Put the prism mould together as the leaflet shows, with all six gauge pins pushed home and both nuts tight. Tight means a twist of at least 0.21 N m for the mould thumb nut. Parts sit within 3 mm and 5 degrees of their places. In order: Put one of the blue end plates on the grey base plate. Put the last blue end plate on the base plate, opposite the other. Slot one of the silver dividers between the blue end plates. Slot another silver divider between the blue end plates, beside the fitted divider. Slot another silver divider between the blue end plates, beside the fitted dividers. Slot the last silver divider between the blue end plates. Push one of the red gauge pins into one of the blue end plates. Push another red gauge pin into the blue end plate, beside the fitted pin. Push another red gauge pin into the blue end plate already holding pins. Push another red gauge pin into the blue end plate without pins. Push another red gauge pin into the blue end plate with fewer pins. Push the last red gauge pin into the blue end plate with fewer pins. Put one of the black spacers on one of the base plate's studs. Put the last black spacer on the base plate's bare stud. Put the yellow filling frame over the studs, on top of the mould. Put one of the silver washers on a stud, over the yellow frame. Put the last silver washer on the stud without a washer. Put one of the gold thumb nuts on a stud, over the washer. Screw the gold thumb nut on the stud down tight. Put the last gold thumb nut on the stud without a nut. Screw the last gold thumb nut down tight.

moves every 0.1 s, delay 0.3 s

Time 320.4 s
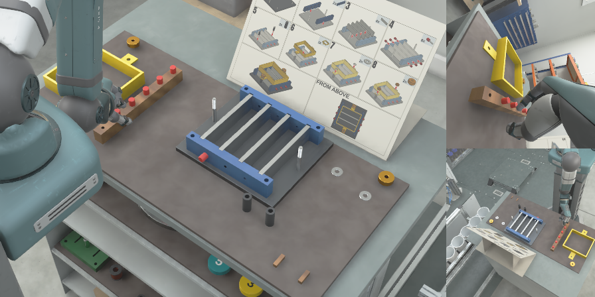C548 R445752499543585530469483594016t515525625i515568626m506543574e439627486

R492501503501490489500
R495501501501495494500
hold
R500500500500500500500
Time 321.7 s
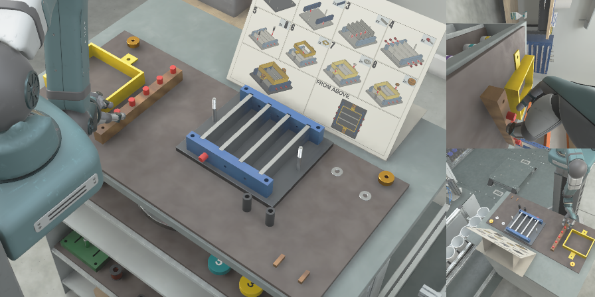C548 R439758505558564550435500576016t515525625i515568626m506543574e431637489

hold
Rt500506500i500494500
hold
Rt500506500i500493500
Rt500506500i500493500
Rt500505500i501493500
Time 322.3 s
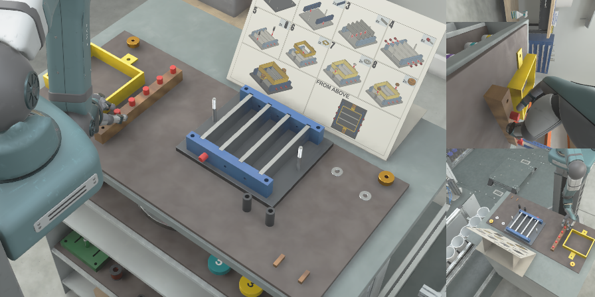C548 R439759506559564550435500576016t515525625i515568626m506543574e432638489

Rt500505500i501493500
Rt501504498i501495498
Rt501510496i502489495m500500498
Rt502516494i503484493m501500497
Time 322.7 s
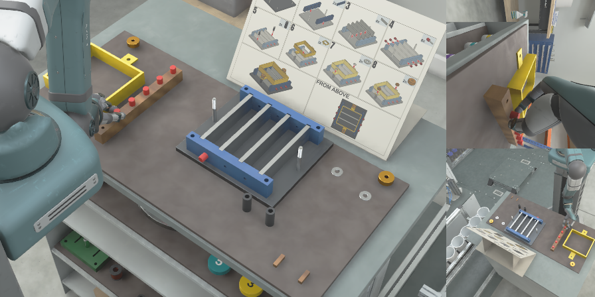C548 R439759506559564550435500576004t515533625i516559626m506544574e432638489

Rt502517494
Rm500500497
Rm500500497
Rm500500497
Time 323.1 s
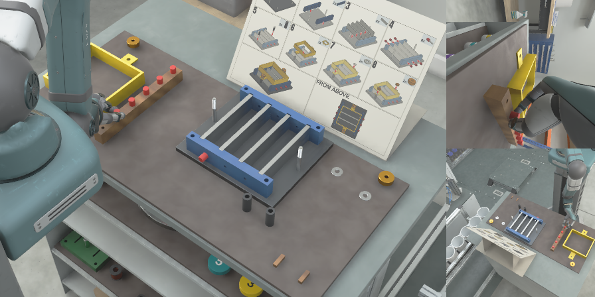C548 R439759506559564550435500576002t515534624i516557625m506544573e432638489

hold
Rm500500497
R500498500
R500488500
R500478499m500500497
